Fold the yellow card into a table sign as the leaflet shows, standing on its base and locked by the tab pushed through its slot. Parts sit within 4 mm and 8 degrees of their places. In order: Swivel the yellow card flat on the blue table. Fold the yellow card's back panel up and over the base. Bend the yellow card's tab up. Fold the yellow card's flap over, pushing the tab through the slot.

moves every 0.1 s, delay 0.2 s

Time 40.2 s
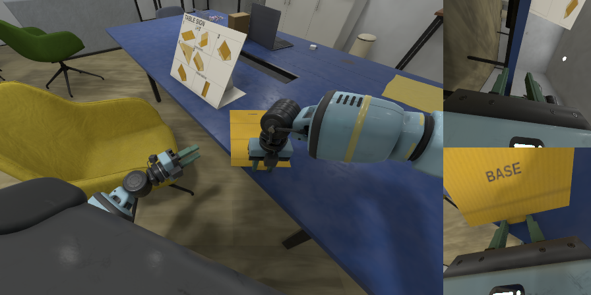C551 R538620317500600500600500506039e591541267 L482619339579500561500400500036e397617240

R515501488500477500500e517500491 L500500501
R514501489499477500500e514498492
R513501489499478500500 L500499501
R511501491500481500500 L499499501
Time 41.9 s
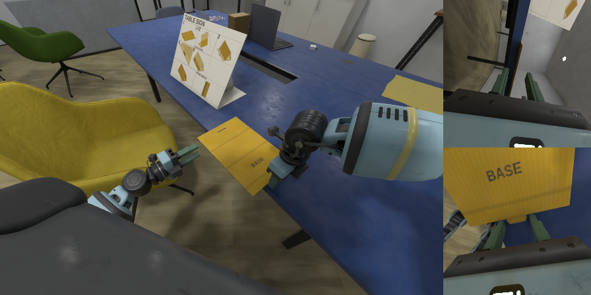C551 R548620308500600500579500561052e603540260 L481619340579500561500400500036e397617241

R500494502500511505500 L506499505
R499497502501518509460 L511499508500499500500
R498497503501523511460 L514500511
R497497503501526512460 L517500512
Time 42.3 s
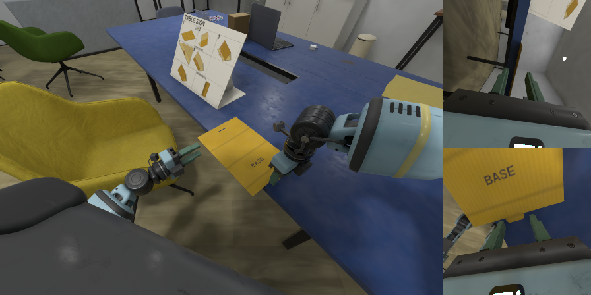C551 R548617309493600501587505548050e606540258 L484619342579500561500400500036e398617244

R497497503501527513465e515504488 L517500512500499500500
R498498503501528513500 L515500512
R498499503502527513500 L514500511
R498499503502527513500 L512500509500500500480
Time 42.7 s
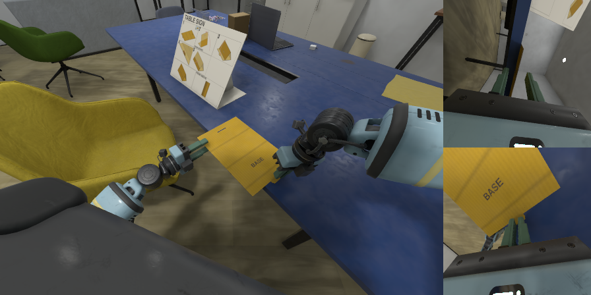C551 R547616311477597509597522510000e612542252 L491618347578500562500400500036e401617252

R497499503501527513500 L509500507
R497500503501527513500 L505500504500500500472
R497501503501527513500 L502500502
R498501503501528513500e509505489
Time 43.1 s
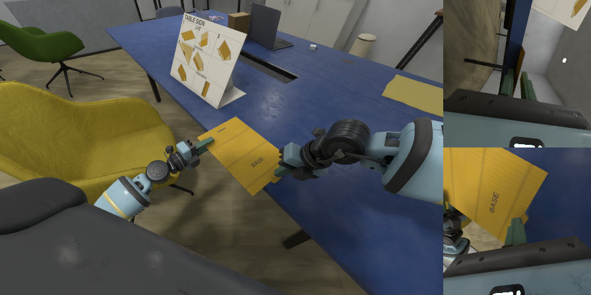C551 R546616312465591524587540473000e618546247 L495618350578500562500400500002e403618256

R498501503501528512500 Le498498502
R497501502501525511500
R498501502501520510500
R499503502501514507500
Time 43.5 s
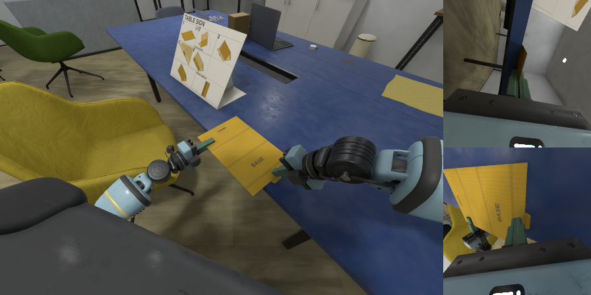C551 R545616313463584541561555443000e621549242 L495619351578500562500400500001e403617257

R500507501
R500508500
R500506500
R500504499
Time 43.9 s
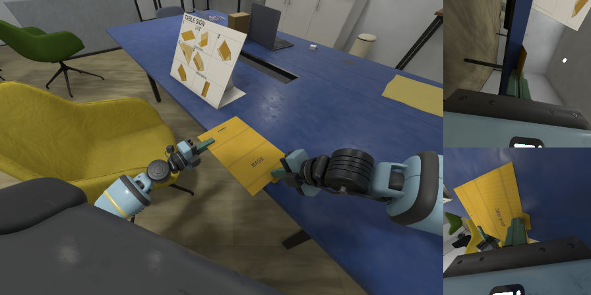C551 R545618314463581546550559437000e622553241 L495619351578500562500400500001e403617257

R500504499
hold
hold
L501493499505500504500
L501486499510500508500e490492508
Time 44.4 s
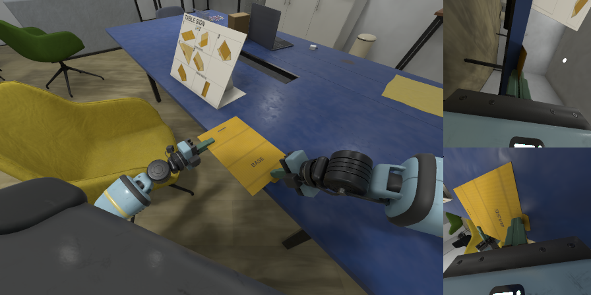C551 R545618314463580547550560437000e622554241 L495619351578500562500400500001e403617257

L502481498513501510500e501501498
L503479497515501512500e510508491
L504478495517500514500e511508492
L505477494518500514500e509506495
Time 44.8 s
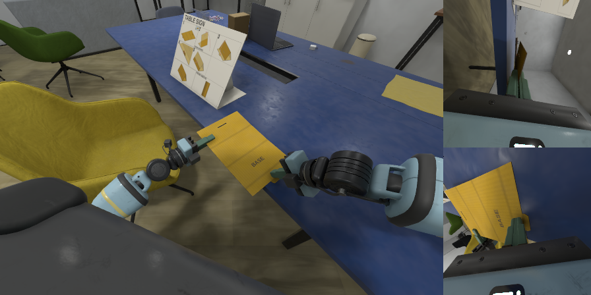C551 R545619314463580547550560437000e622554241 L495611350578500562515403481001e403617257

R500504500 L507478493519500515500e508505497
L508479491520500516500e507504498
L510480489521500517500
L512481488522500518500
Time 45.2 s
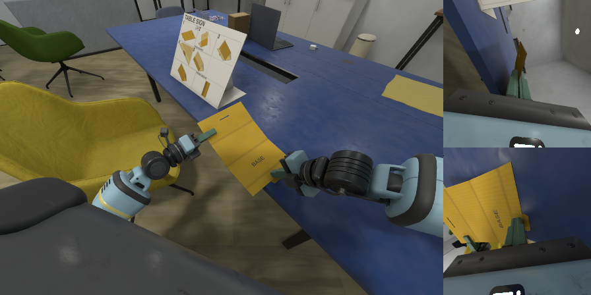C551 R545618314463580547550559437000e622553241 L498600347578500563538421452001e406619256

R501504501 L514482488523500519500
R502504502500500501500 L515483488523500519500
R505504503501500501500 L517486489524500519500
R507504504502500501500 L519489490525500520500
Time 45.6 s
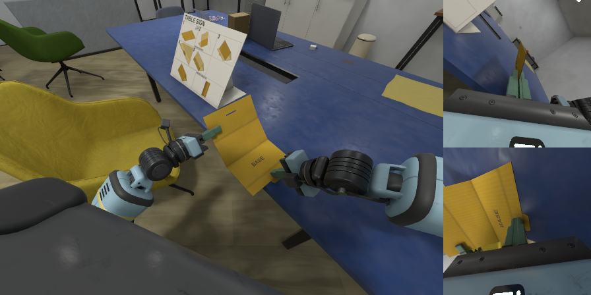C551 R545618314463580547550560437000e623554241 L503593342578500562554449433001e408620257

R508504506502500502500 L521490490525500520500
R509504507502500502500 L522492490525499520500
R511504508503500502500 L524494491525499520500
R512504508503500502500 L524496492524499520500
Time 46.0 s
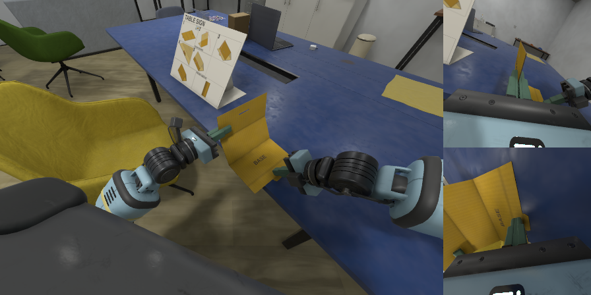C551 R548618316460577550548564440000e624555238 L511589337579499562562494422001e412620260

R511504508503500502500 L523498492524499520500
R511504508503501502500 L522500493524499520500
R511504508503501502500 L522502494524499520500
R511504507503500503500 L522503494523499519500
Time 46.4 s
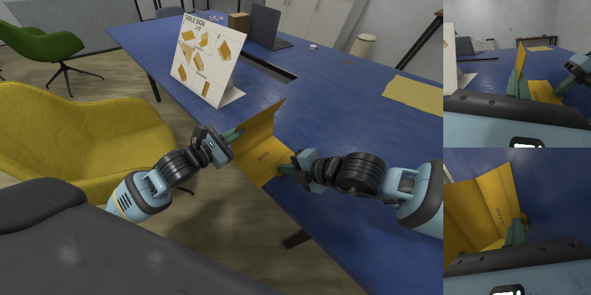C551 R552618320457572554545569444000e626556236 L521587333579499562557541428001e416620265

R510504507502500503500 L520505494523499519500
R509504507502500502500 L518506494522499518500
R508503506502500501500e501498499 L516507495521500517500
R508504505502501501500e501498499 L515507496520500517500
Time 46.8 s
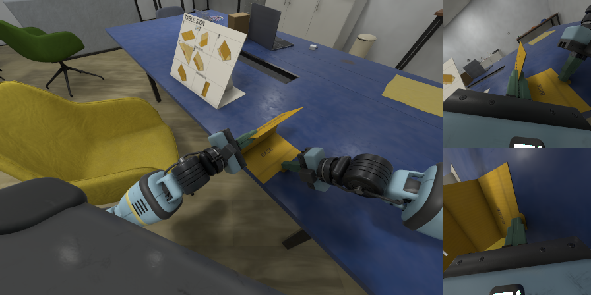C551 R556618322453567557542574447000e627557234 L529589330578500562540576450001e420619270

R507504505e500499500 L513508496520499516500
R506503504501500501500e500501499 L511508496519499515500
R505504503 L509508497517499514500
R504504503 L508507497516500513500
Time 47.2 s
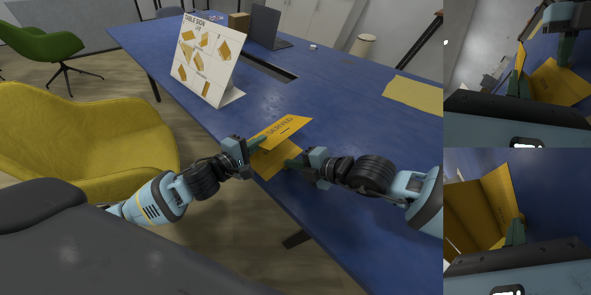C551 R558618324452564560540577450000e627556233 L535593328578500562517596479001e422617274

R502504502500500500500 L506507497514500512500
L504506498513500510500
L502505499508500506500
hold
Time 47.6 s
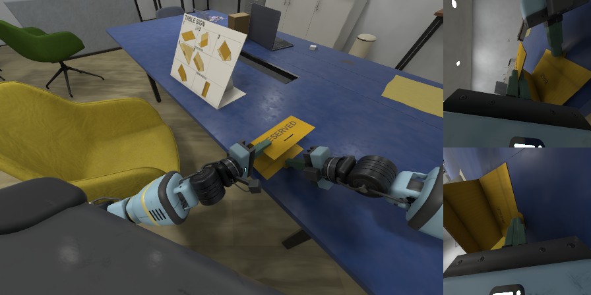C551 R559618325451563560540577450000e627556233 L537596326578500562501600498001e422616277

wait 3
L501500501
hold
hold
R501504500 L501503501505499504500
L501505500511499508500
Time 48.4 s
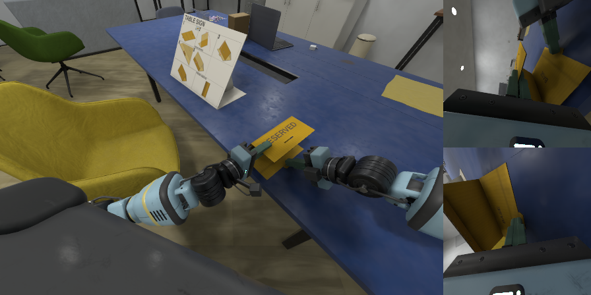C551 R559618325452563560540577450000e627556233 L537596326579500562500600500001e422616277

R501505500 L501507501515500511500
L501509501518500513500
L500509501519500515500
L500509501520499515500
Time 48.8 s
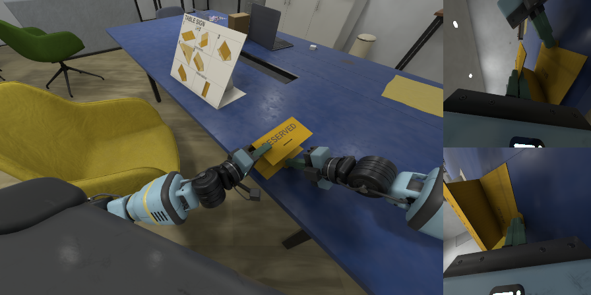C551 R559618325452563560540577451000e627557233 L538599326579500562484597520001e420614280

L500509502520500514500
L499508503520500514500
L499507503519500514500
L499507503519500514500
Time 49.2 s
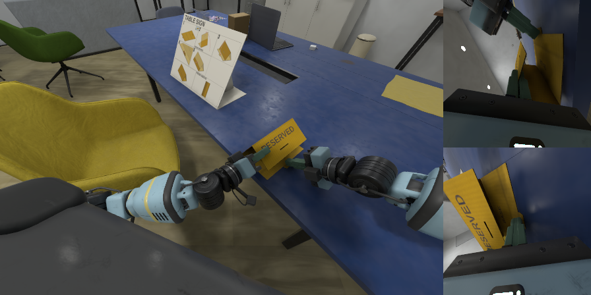C551 R559618325452563560540578451000e627557233 L537603327578500562461578549001e418611283

L499507503519500514500
L499506503518500513500
L499505502514500509500
R501504500498500499500 L499504502510500506500
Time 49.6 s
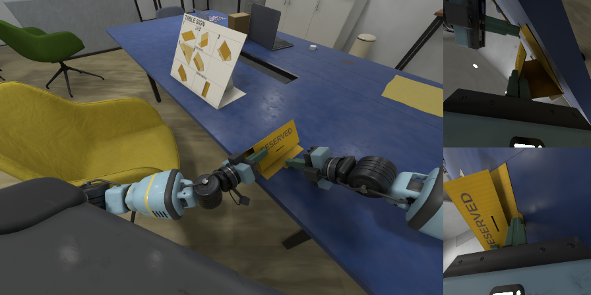C551 R559618325452563561539578451000e627557233 L536606328578501562448555565001e417607287

R501503499495500496500 L500506501506500503500
R503500498492500493500 L501507500
R505498496488500490500 L501505500
R507496494484500488500
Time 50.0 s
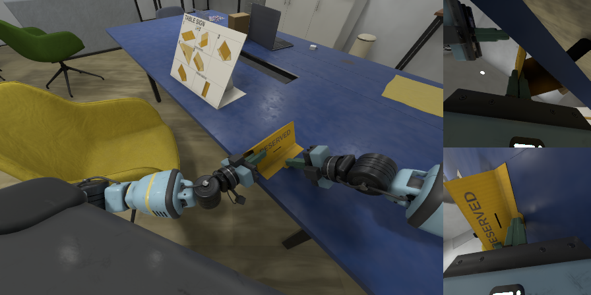C551 R560618324456571555544570444000e627554234 L536608328579500562445546570001e417607287

R507494495483499486500
R508495495483499486500
R509497494483500486500
R510498494484500487500
